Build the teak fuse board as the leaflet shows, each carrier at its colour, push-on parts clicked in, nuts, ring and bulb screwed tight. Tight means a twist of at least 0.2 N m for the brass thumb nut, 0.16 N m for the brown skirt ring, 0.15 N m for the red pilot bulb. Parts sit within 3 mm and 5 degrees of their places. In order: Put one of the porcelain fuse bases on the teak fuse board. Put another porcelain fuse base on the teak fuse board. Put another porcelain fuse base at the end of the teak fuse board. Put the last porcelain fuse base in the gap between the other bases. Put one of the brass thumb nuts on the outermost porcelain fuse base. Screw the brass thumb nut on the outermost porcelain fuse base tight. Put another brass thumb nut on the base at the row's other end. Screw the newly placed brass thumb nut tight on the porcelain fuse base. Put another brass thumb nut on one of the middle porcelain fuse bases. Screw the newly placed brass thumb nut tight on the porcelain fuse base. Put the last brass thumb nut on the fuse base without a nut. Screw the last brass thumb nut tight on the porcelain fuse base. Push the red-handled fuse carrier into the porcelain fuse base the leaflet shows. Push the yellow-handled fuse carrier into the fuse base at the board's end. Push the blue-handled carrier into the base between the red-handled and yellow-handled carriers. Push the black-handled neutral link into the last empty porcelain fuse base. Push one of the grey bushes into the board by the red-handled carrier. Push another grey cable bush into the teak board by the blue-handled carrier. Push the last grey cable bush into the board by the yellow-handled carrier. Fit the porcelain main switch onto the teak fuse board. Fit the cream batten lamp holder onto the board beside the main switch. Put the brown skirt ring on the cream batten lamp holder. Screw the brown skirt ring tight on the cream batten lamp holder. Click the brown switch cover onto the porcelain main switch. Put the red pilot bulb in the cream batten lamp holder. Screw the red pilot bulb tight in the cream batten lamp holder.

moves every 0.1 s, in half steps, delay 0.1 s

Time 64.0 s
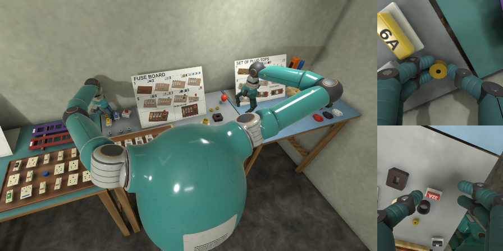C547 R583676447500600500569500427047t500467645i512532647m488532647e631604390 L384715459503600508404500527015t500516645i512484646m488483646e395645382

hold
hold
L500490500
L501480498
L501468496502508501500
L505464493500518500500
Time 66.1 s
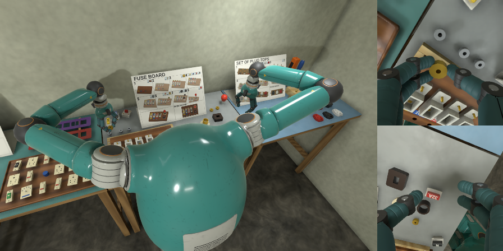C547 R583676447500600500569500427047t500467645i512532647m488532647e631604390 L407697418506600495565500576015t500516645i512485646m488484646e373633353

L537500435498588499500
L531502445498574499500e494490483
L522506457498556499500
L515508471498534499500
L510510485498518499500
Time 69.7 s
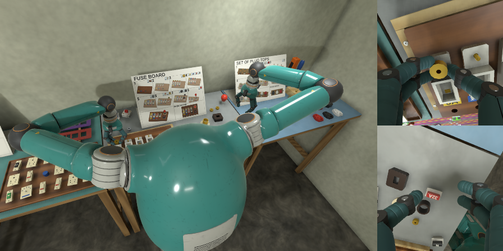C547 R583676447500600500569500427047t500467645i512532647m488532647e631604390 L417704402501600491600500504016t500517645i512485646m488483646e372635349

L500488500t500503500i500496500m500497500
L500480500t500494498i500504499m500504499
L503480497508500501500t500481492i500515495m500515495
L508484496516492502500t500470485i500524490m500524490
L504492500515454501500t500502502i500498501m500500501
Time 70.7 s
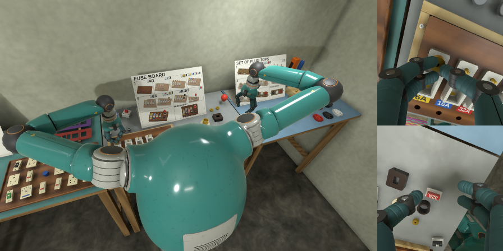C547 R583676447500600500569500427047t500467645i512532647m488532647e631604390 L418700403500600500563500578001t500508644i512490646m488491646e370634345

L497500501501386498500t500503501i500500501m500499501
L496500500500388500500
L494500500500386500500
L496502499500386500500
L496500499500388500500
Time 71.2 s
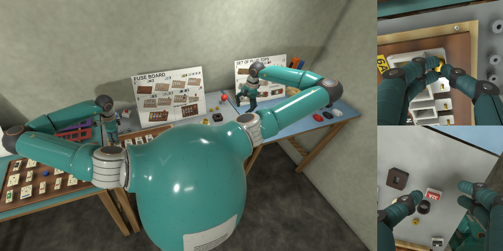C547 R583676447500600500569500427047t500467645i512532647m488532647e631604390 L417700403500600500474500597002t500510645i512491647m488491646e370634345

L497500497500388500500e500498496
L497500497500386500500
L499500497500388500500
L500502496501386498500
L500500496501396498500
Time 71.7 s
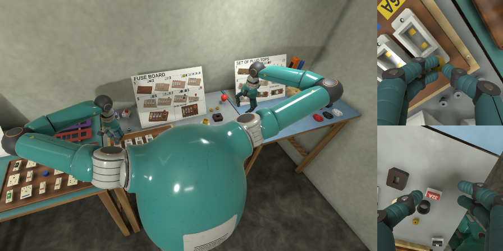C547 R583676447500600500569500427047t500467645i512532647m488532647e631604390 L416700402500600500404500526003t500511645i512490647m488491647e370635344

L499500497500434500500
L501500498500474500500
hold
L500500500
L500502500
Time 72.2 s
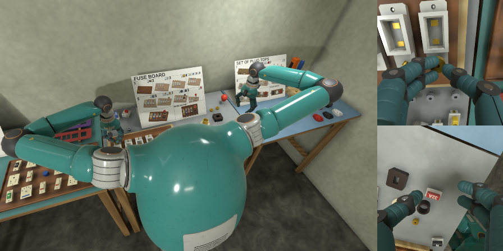C547 R583676447500600500569500427047t500467645i512532647m488532647e631604390 L416700402500600500403500476003t500511645i512490647m488491647e370636343

L500510500
L500516500497510501500
L497514501497550501500i500499500
L497514503499594502500e500496504
L497512503499618502500i500498501m500497501e500494504
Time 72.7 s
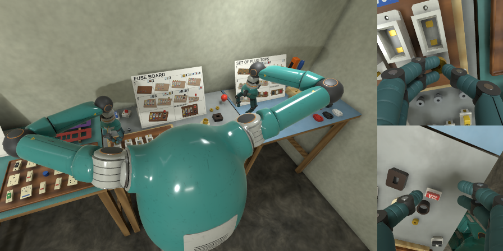C547 R583676447500600500569500427047t500467645i512532647m488532647e631604390 L416701402500600500400500501002t500511645i512491645m488493645e370637344

L497512503499622502500i500498502m500496502e500498504
L499512504500622500500e500500504
L500512504500624500500m500495502e500500504
L500512504499622502500e502500505
L503512503499622502500i500498503m500494503
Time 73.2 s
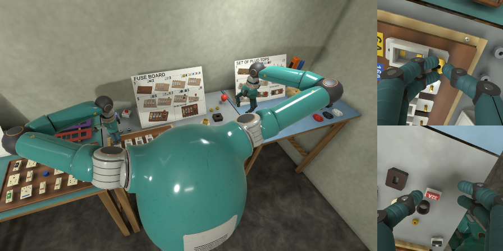C547 R583676446500600501569500427047t500467645i512532647m488532647e631604390 L417701403500600500466500594003t500511645i512490646m488492645e370634345

L504512501500624500500
L504514500500624500500
L505514498500624500500
L505514498500624500500
L506514496499624497500m500495503
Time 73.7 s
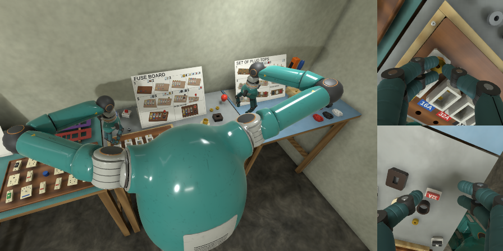C547 R583677447500600500569500427047t500467645i512532647m488532647e631604391 L417701403499600500562500579003t500511645i512490646m488491646e370634345

L504514495499622497500e498496499
L504514495498624499500m500494503e498494499
L502514494498624499500e499498497
L500516494498624499500e500500496
L500516494499622497500
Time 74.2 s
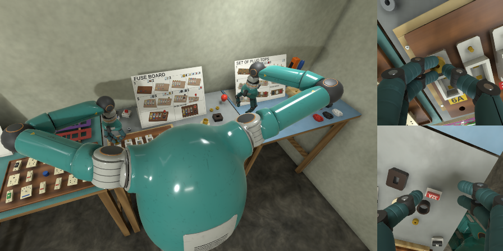C547 R583676447500600501569500427047t500467645i512532647m488532647e631604390 L418701402499600500598501478004t500511645i512490647m488491647e370632345

L498516493498622499500
L498516493498624499500
L498516495496624499500m500493502
L498516495496616499500
L498514495496574499500
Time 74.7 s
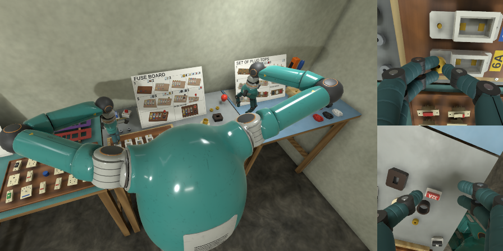C547 R583676447500600500569500427047t500467645i512532647m488532647e631604390 L417701401500600501524501403003t500511645i512491647m488491646e370631344

Li500497502m500493503
L500514496497506501500m500493503
Li500497502
hold
L499514497
L499506497
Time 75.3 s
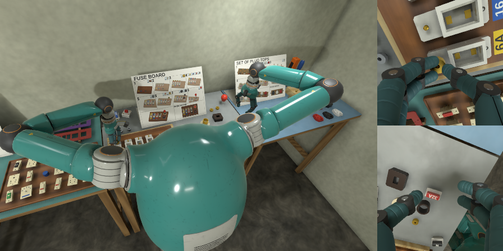C547 R583676447500600501569500427047t500467645i512532647m488532647e631604390 L417701401500600501501501400004t500511645i512490647m488490647e370631344

L499498497498492499500i500497502
L501496498498450499500e501492503
L504498501500406500500
L506500502500384500500i500501499m500500499
L506502502500380500500i500502498m500505498
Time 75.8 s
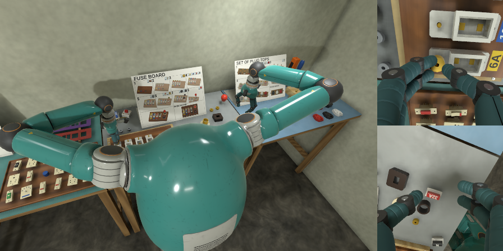C547 R583676447500600501569500427047t500467645i512532647m488532647e631604390 L417700401500600500546500411008t500511645i512488648m488484649e370630344

L503502503501378498500
L500500504501378498500e501500503
L500500504500378500500m500502499
L500502504500378500500
L500502504500378500500
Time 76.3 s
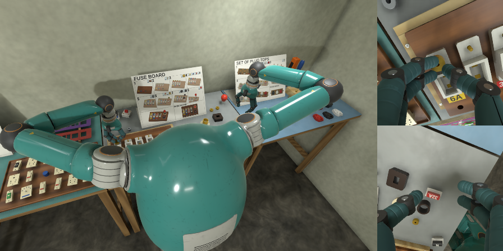C547 R583676447500600501569500427047t500467645i512532647m488532647e631604390 L418700402500600500599500514004t500511645i512490646m488489647e370632345

L499500504500378500500m500501500
L497502503501378498500e500500500
L497502503501378498500
L495500502500378500500
L495500502500380500500
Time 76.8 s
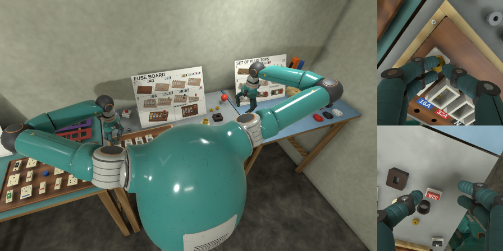C547 R583676447500600501569500427047t500467645i512532647m488532647e631604390 L417700403500600500541500591004t500511645i512490646m488490647e370632345

L496502500500378500500
L496502499500378500500
L496500499500378500500e499498497
L497500497500378500500
L497500497500378500500
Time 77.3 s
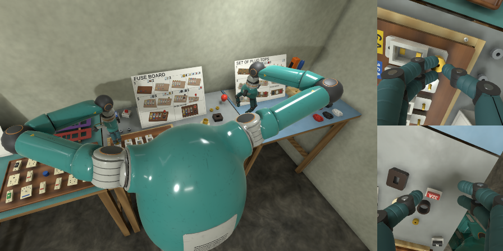C547 R583676447500600501569500427047t500467645i512532647m488532647e631604390 L416700403499600500436500576004t500511645i512490646m488490647e370633345

L498502495501378498500
L500502496501378498500
L500502496500386500500e499500497
L501508498500430500500
L500514500500482500500
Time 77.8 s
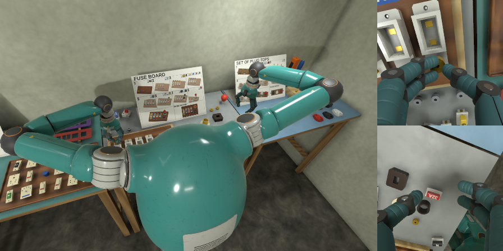C547 R583676447500600500569500427047t500467645i512532647m488532647e631604390 L416700402500600500402500481004t500511645i512490646m488490647e370634344

L500514500500544500500
L499512502499594502500
L497510503497618501500m500497501
L499510504497624501500i500498502
L499510504499624502500m500496502e502496505
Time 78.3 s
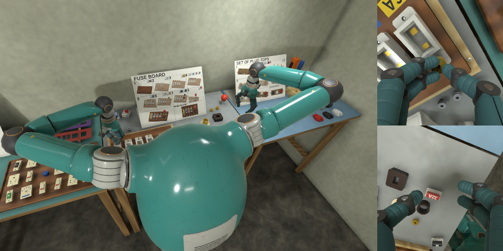C547 R583676447500600500569500427047t500467645i512532647m488532647e631604390 L416701402500600500410500543002t500511645i512491645m488492645e370634344

L501510503500624500500m500495502e502494505
L501510503500626500500e500496504
L504512501500624500500i500499502m500495502e500500504
L504510501500624500500
L504510500500624500500m500494502
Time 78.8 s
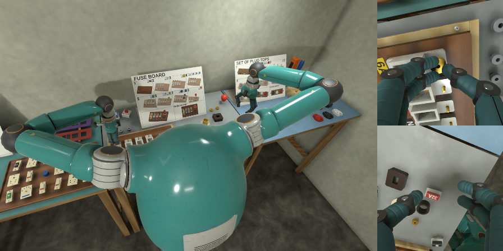C547 R583676447500600500569500427047t500467645i512532647m488532647e631604391 L417701403500600500499500600003t500511645i512490646m488492646e370633345

L505512498500624500500i500499502m500495502
L505512498500626500500
L504512495500626500500m500495502
L504512495498626499500i500499502m500495502e500496500
L502512494498624499500e501494498
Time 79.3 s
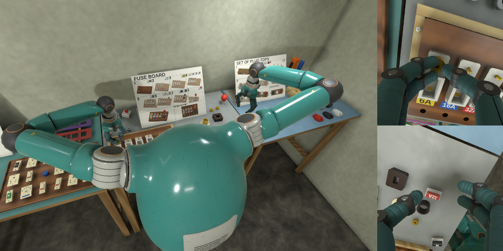C547 R583676447500600500569500427047t500467645i512532647m488532647e631604390 L418701402499600501590500544004t500511645i512490647m488490646e370632346

L502512494498624499500e499498497
L500514494498626499500e498500495
L498514493498626499500m500496502
L498514495496624499500
L498512495496624499500
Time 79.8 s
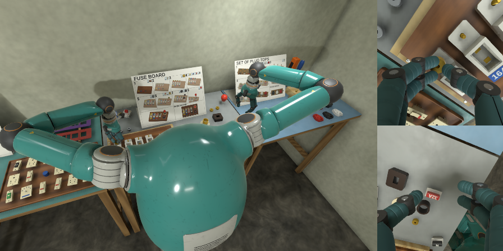C547 R583676447500600501569500427047t500467645i512532647m488532647e631604390 L418701401500600501571501430003t500511645i512491647m488490646e370630345

L498512495496624499500
L498514495498616499500
L498514495498574499500i500497501
hold
hold
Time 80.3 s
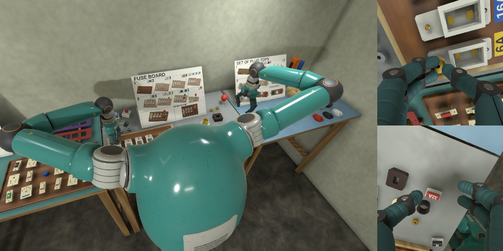C547 R583676447500600500569500427047t500467645i512532647m488532647e631604390 L417701401500600501503501400003t500511645i512491647m488490646e370630344

L501512496497502501500i500496501
Li500496502m500495503
hold
hold
L499504497m500495502
L501498498496494499500
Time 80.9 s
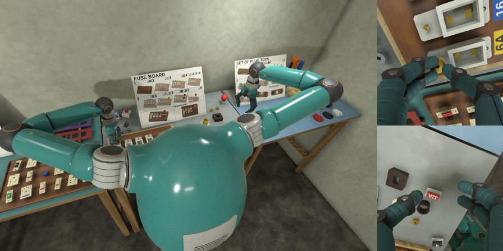C547 R583676447500600500569500427047t500467645i512532647m488532647e631604390 L417701401500600501502501400004t500511645i512490647m488489647e370630344

L503496499498452499500e501492503
L504498501501406498500
L504500501501384498500i500502499m500502499
L504502501500380500500m500504498
L503500503500378500500
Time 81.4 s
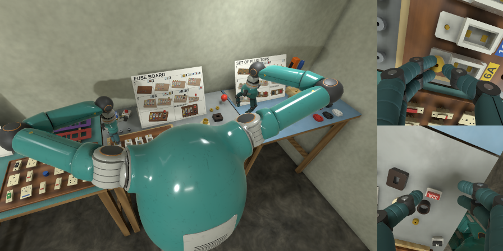C547 R583676447500600501569500427047t500467645i512532647m488532647e631604390 L418700401501600500564500423007t500511645i512488648m488487648e370629344

L502500505500378500500e500500504
L500502504500378500500i500501499
L500502504501378498500
L500502504501378498500
L499502504500378500500
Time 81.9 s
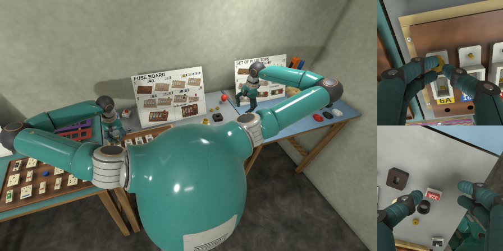C547 R583676447500600501569500427047t500467645i512532647m488532647e631604390 L418700402500600501597499525004t500511645i512490646m488489647e370631345

L497500503500378500500e501500503
L495500502500378500500
L495500502500378500500
L496502500500378500500
L496500500500380500500
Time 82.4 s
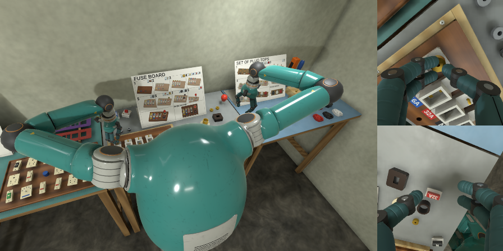C547 R583676447500600501569500427047t500467645i512532647m488532647e631604390 L417700403500600500520500598004t500511645i512490646m488489647e370632345

L496502499500378500500e499498497
L496502499501378498500
L496500499500380500500
L497500497500378500500
L500500496500378500500
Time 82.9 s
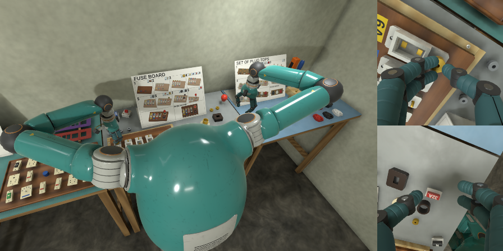C547 R583676447500600501569500427047t500467645i512532647m488532647e631604390 L416700402500600500420500561004t500511645i512490646m488489647e370632345

L500500496500378500500e498498495
L500502496500386500500
L499510497500428500500
L500516500500482500500
L499512502500546500500
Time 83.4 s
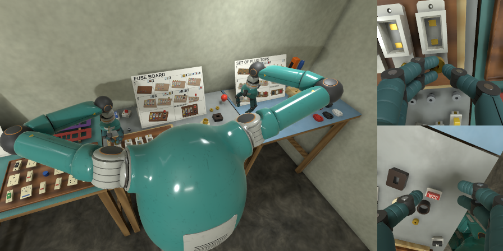C547 R583676447500600501569500427047t500467645i512532647m488532647e631604390 L416701402500600500402500479003t500511645i512491646m488490646e370633344

L499510504500594500500i500499501
L499510504498618499500
L499510504499624502500m500498502e500496506
L501510503499624502500i500499502m500497502e500494506
L501510503499624502500
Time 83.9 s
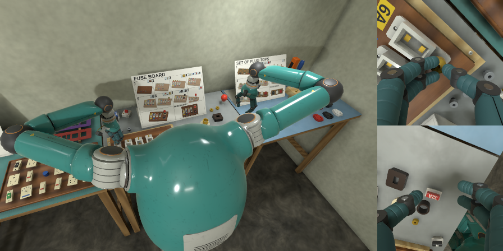C547 R583677446500600500569500427047t500467645i512532647m488532647e631604391 L416701402500600500429500571002t500511645i512491645m488493645e370632345

L501510503500624500500i500498502m500495502
L503510503500624500500i500498502m500495502
L504512501500622500500
L504512500500624500500i500498502m500495502
L504512500500626500500e501496503
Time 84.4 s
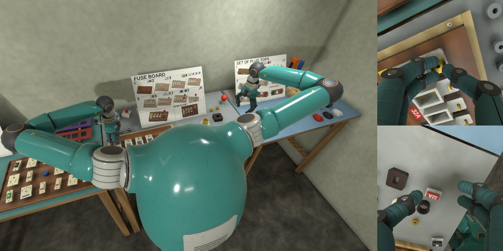C547 R583676447500600500569500427047t500467645i512532647m488532647e631604390 L417701403500600500531500595003t500511645i512490646m488492646e370632346

L505512498500626500500m500494502
L504512495500624500500i500498502m500494502
L504512495498624499500m500495503
L502512494498624499500m500495503
L500512494498624499500
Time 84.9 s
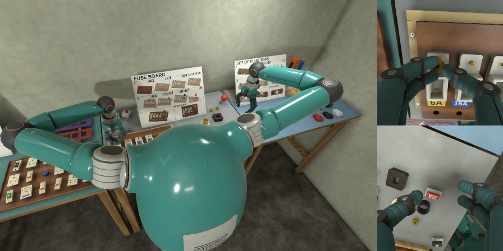C547 R583676447500600500569500427047t500467645i512532647m488532647e631604390 L418701402499600500597501523004t500511645i512490647m488490646e370631346

L500512494498624499500i500499502m500494502e499496497
L500512496498624499500e499494497
L498512495498624499500e499498497
L498514495496624499500e499500497
L498514495496624499500
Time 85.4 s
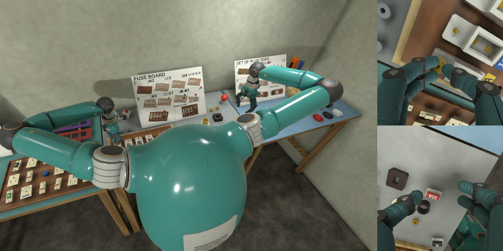C547 R583676447500600500569500427047t500467645i512532647m488532647e631604390 L417701401500600501554501416003t500511645i512491647m488490647e370629345

L495512496498616499500
L497512497498574499500
hold
Li500496501
hold
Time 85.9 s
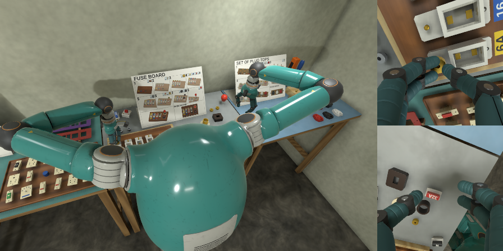C547 R583676447500600500569500427047t500467645i512532647m488532647e631604390 L417701401500600501503501400003t500511645i512491646m488490646e370628344

L500512496497502501500
L500504496i500496502m500495503
L501496498498494499500i500496502
L502496501498452499500
L504498501498406499500i500500499m500498501
L504500501500384500500i500502499m500503498e501500503
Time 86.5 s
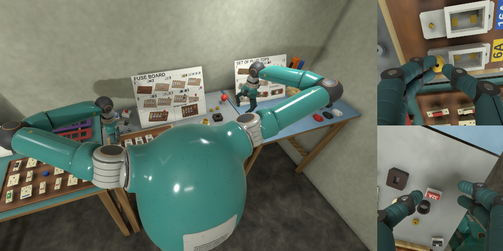C547 R583676447500600501569500427047t500467645i512532647m488532647e631604390 L417700401500600500536500407008t500511645i512487648m488485649e370629345

L504502501500380500500m500504498
L503500503501380498500m500504498
L503502503501378498500
L500502504500378500500e500500504
L500502504500378500500
